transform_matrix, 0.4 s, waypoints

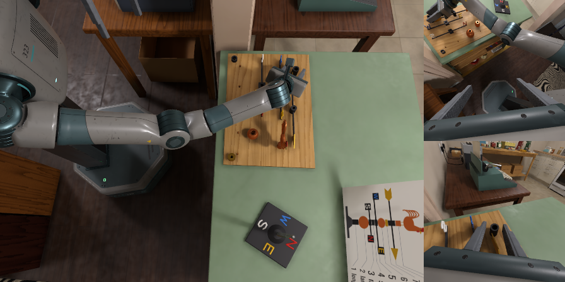R 917 -42 862, 52 62 -59, 77 -64 0, 46. L 358 60 1129, 7 -43 -90, -64 -71 29, 128. Base. Camera 571 -558 1780, -1 30 -95, 99 -15 -6
right matrix: 0.380 0.766 0.519 0.917 0.450 -0.643 0.619 -0.042 0.808 -0.001 -0.589 0.862; gripper: 0.046
left matrix: 0.767 -0.638 0.069 0.358 -0.554 -0.713 -0.430 0.060 0.323 0.292 -0.900 1.129; gripper: 0.128
base: 0.000 0.000 0.000

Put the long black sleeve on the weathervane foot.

right matrix: 0.380 0.764 0.521 0.920 0.451 -0.645 0.617 -0.039 0.808 0.000 -0.589 0.854
left matrix: 0.767 -0.638 0.069 0.358 -0.554 -0.713 -0.429 0.060 0.323 0.291 -0.900 1.129
